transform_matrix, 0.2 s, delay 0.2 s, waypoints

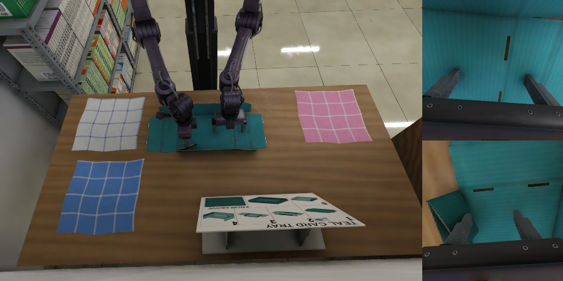R 494 -80 40, 0 -1 -100, -100 3 0, 70. L 462 94 15, 0 0 -100, 2 100 0, 110. Base. Camera 964 12 871, -47 0 -88, 5 100 -2
right matrix: -0.026 -1.000 0.000 0.494 -1.000 0.026 -0.005 -0.080 0.005 -0.001 -1.000 0.040; gripper: 0.070
left matrix: -1.000 0.024 -0.001 0.462 0.024 1.000 -0.001 0.094 0.001 -0.001 -1.000 0.015; gripper: 0.110
base: 0.000 0.000 0.000

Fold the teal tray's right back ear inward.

right matrix: -0.026 -1.000 -0.004 0.469 -1.000 0.026 0.003 -0.097 -0.003 0.004 -1.000 0.040
left matrix: -1.000 0.000 -0.001 0.461 0.000 1.000 -0.001 0.095 0.001 -0.001 -1.000 0.004
base: -0.001 0.000 0.000
